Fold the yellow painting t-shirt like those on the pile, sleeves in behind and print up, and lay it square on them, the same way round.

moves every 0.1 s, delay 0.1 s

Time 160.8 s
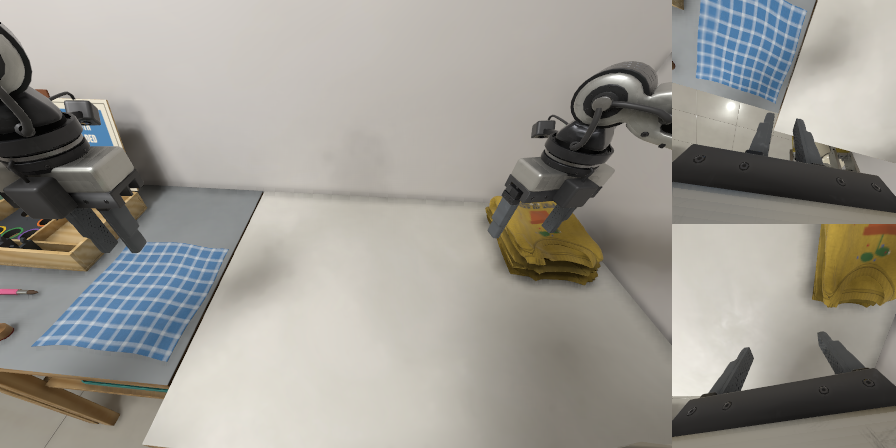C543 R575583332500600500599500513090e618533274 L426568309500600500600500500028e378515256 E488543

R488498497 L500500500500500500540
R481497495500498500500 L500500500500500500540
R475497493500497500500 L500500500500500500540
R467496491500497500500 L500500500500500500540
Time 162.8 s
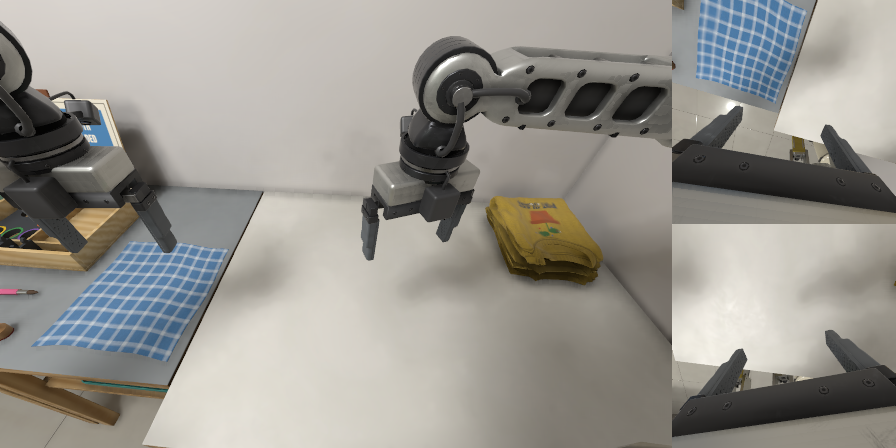C543 R521576317500600500595500530110e593525305 L426568309500600500600500500109e378515256 E488543

hold
hold
hold
hold
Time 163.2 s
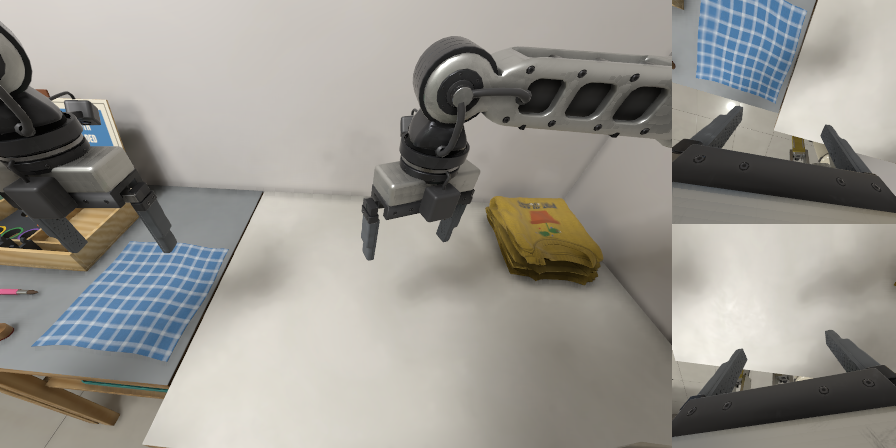C543 R522576317500600500595500530110e593525305 L426568309500600500600500500109e378515256 E488543

hold
hold
hold
hold
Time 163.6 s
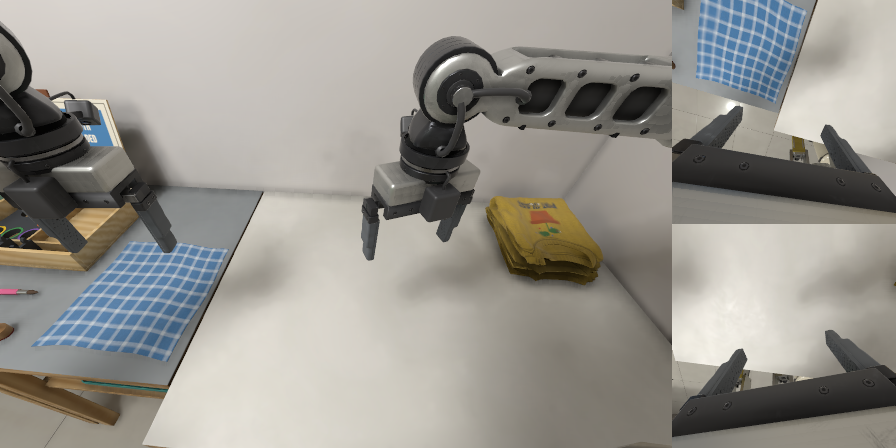C543 R522576317500600500595500530110e593525305 L426568309500600500600500500109e378515256 E488543

done
